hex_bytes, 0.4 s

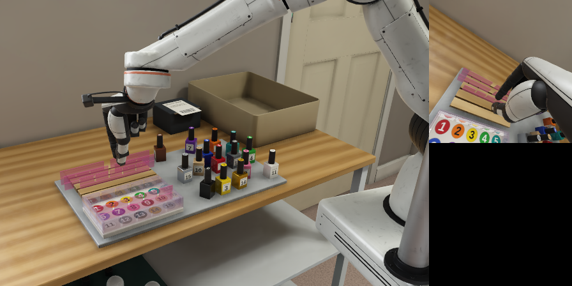R -207 486 948, -4 100 7, -45 -8 89, 0, tips 22 52 176, 23 82 179, 9 62 104, -14 58 91, -30 56 83. Camera 593, 2 43 90, 100 -4 0

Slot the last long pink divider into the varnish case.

7FE94591E8047FA819FF68008008008008008008007F48138037F18157F97F4807
